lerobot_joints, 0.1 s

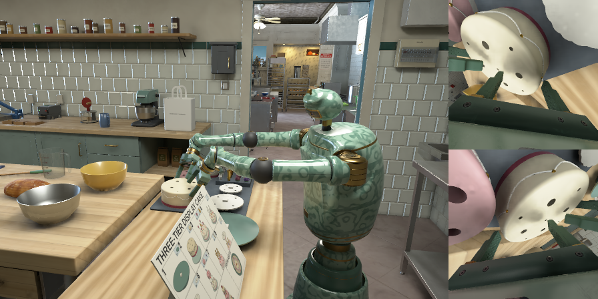R joints 94 31 -79 47 132 -71 -3, 731 -210 97, 36 57 -74, -57 76 32, 98. L joints 99 0 -91 62 83 -71 104, 681 -73 97, 55 -23 -80, -16 91 -37, 80. Torso joints 257. Base. Camera 598 1285 637, -5 -97 -26, -100 5 1
{"right_j1.pos": 93.7, "right_j2.pos": 30.9, "right_j3.pos": -79.5, "right_j4.pos": 46.9, "right_j5.pos": 132.2, "right_j6.pos": -71.2, "right_j7.pos": -3.5, "right_grip.pos": 89, "left_j1.pos": 99.5, "left_j2.pos": 0.3, "left_j3.pos": -91.4, "left_j4.pos": 61.7, "left_j5.pos": 83.1, "left_j6.pos": -71.0, "left_j7.pos": 104.3, "left_grip.pos": 73, "t1.pos": 256.8, "forward.pos": 0.0, "left.pos": 0.0, "turn_left.pos": 0.0}

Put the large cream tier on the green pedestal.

{"right_j1.pos": 93.1, "right_j2.pos": 31.3, "right_j3.pos": -79.8, "right_j4.pos": 48.9, "right_j5.pos": 131.1, "right_j6.pos": -69.6, "right_j7.pos": -2.7, "right_grip.pos": 89, "left_j1.pos": 98.9, "left_j2.pos": -1.4, "left_j3.pos": -91.3, "left_j4.pos": 59.0, "left_j5.pos": 82.8, "left_j6.pos": -70.3, "left_j7.pos": 103.1, "left_grip.pos": 73, "t1.pos": 256.9, "forward.pos": 0.2, "left.pos": 0.1, "turn_left.pos": 0.0}
